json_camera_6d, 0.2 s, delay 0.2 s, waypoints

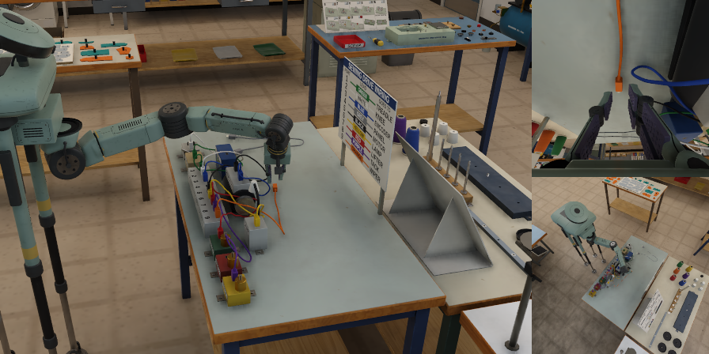R 31 -6 2045, -4 57 82, -100 1 -5, 26. Base. Camera 1060, 1 -87 -49
{"arm": {"position": [0.031, -0.006, 2.045], "rotation": [0.040, 0.820, -0.571, -0.998, 0.011, -0.055], "gripper": 0.026}, "base": [0.000, 0.000, 0.000]}

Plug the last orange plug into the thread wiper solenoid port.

{"arm": {"position": [0.031, 0.003, 2.055], "rotation": [0.040, 0.820, -0.571, -0.998, 0.011, -0.055], "gripper": 0.026}, "base": [-0.001, 0.000, 0.000]}
